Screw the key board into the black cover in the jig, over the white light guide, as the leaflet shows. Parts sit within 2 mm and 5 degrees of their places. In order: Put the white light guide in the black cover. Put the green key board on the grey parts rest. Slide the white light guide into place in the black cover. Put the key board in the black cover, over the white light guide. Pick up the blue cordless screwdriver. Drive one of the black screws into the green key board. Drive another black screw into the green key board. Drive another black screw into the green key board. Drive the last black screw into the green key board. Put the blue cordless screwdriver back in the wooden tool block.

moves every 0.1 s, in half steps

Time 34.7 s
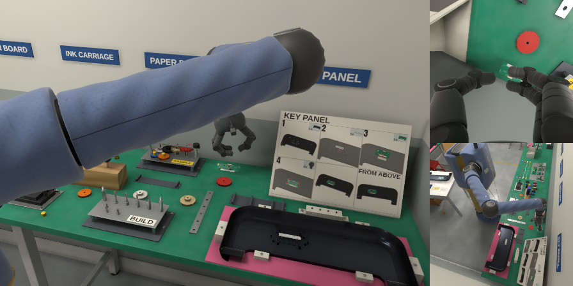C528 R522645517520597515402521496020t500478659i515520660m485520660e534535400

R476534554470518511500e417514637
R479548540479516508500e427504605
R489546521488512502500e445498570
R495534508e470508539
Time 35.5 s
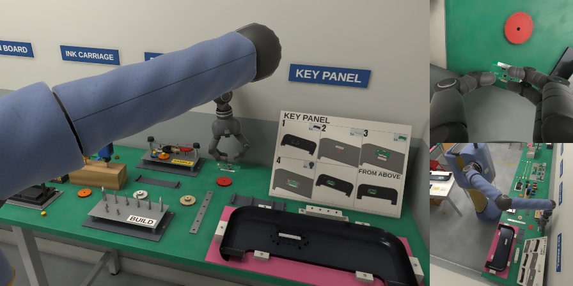C528 R518658524516599499401516504020t500478659i515520660m485520660e519536423

hold
hold
hold
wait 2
R499496496
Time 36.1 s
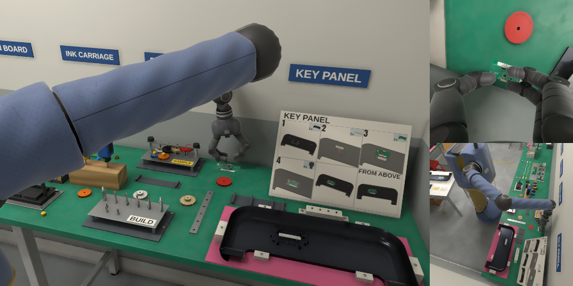C528 R518658524516599500401516504020t500478659i515520660m485520660e519536423

hold
hold
hold
R497504503
R497514508
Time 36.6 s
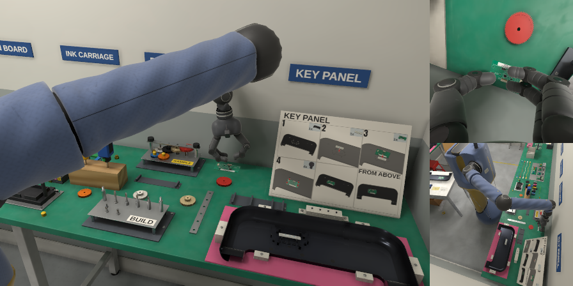C528 R519658524516599500401516504020t500478659i515520660m485520660e519537423

R496528512
R498536511
R498536507
R497528503
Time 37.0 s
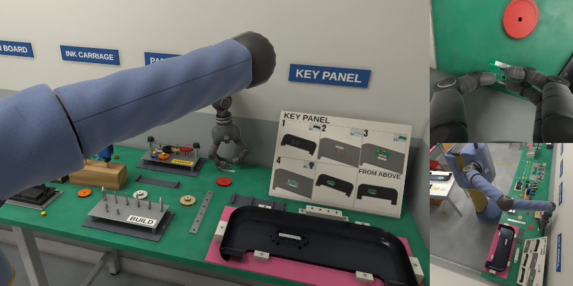C528 R519666527516599499401516504020t500478659i515520660m485520660e517542427

R496518501
R496510500
R497504497
hold
